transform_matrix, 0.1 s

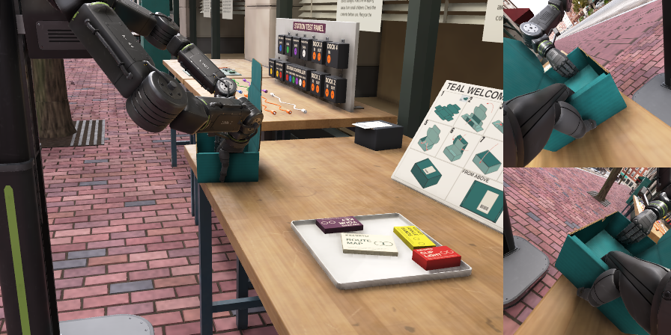R 406 -97 814, -15 -9 -99, -4 100 -8, 4, tips 13 29 104, 17 47 103, 3 45 103, -10 43 101, -23 46 91. L 440 139 825, -14 -7 -99, 9 99 -9, 4, tips 12 -31 103, 16 -47 105, 4 -48 104, -10 -49 101, -23 -50 92. Base. Camera 156 -1387 1236, 24 93 -29, 97 -25 1
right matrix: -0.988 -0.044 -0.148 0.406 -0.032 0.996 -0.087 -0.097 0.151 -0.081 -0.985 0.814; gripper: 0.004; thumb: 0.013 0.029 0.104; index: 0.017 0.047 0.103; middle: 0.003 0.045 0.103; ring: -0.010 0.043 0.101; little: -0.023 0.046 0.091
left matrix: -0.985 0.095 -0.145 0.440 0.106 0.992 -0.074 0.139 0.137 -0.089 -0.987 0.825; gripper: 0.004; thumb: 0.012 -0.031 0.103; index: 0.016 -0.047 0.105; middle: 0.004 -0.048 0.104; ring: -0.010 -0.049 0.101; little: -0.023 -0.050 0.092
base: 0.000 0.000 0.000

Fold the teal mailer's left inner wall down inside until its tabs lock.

right matrix: -0.985 -0.041 -0.170 0.405 -0.027 0.996 -0.087 -0.099 0.173 -0.081 -0.982 0.809; gripper: 0.000; thumb: 0.014 0.050 0.095; index: 0.017 0.036 0.099; middle: 0.004 0.043 0.102; ring: -0.010 0.042 0.101; little: -0.022 0.046 0.091
left matrix: -0.983 0.094 -0.161 0.440 0.103 0.993 -0.052 0.139 0.155 -0.068 -0.986 0.816; gripper: 0.000; thumb: 0.016 -0.062 0.086; index: 0.017 -0.029 0.096; middle: 0.004 -0.039 0.099; ring: -0.010 -0.046 0.100; little: -0.022 -0.048 0.091
